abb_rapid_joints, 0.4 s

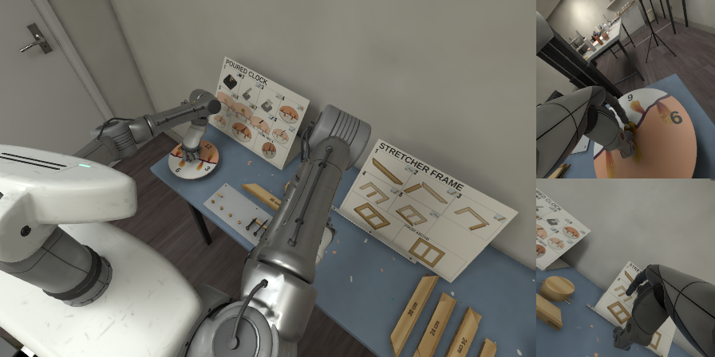R joints 101 17 -146 144 -159 114 -2, 457 -231 192, 52 -9 -85, 84 -11 53, 41, tips 12 11 130, 16 90 132, 6 47 80, -11 44 72. L joints 49 38 -48 63 83 -115 -144, 600 348 47, -2 -1 -100, 99 11 -2, 6, tips 17 -36 122, 21 -67 124, 7 -48 68, -11 -46 60. Torso joints 871. Base. Camera 65 -276 1004, 50 27 -82, 47 -88 -1
T_ROB_R: MoveAbsJ [100.9,17.3,-146.3,144.0,-158.9,114.3,-2.2], vmax, fine, tool0;
T_ROB_R: g_MoveTo 41.4;
T_ROB_R: Set_thumb [12.4,11.0,130.3];
T_ROB_R: Set_index [16.4,90.5,131.8];
T_ROB_R: Set_middle [6.3,46.6,80.5];
T_ROB_R: Set_ring [-11.0,43.6,71.7];
T_ROB_L: MoveAbsJ [49.4,37.8,-47.6,62.7,83.0,-114.9,-143.8], vmax, fine, tool0;
T_ROB_L: g_MoveTo 5.9;
T_ROB_L: Set_thumb [17.2,-35.6,122.0];
T_ROB_L: Set_index [21.0,-67.1,124.0];
T_ROB_L: Set_middle [7.1,-48.3,67.8];
T_ROB_L: Set_ring [-10.9,-46.3,59.9];
Set_torso [871.4];
Set_base [0.0,0.0,0.0];

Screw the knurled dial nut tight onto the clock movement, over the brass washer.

T_ROB_R: g_MoveTo 41.2;
T_ROB_R: Set_thumb [12.0,11.0,130.3];
T_ROB_R: Set_index [16.9,90.4,131.4];
T_ROB_R: Set_ring [-11.0,43.6,71.8];
T_ROB_L: MoveAbsJ [49.3,37.8,-47.5,62.9,82.9,-114.9,-143.7], vmax, fine, tool0;
T_ROB_L: g_MoveTo 2.7;
T_ROB_L: Set_thumb [17.2,-34.5,122.0];
T_ROB_L: Set_index [21.1,-68.0,124.0];
T_ROB_L: Set_middle [7.1,-48.1,67.7];
T_ROB_L: Set_ring [-10.9,-45.5,60.5];
Set_base [0.0,-0.2,0.0];
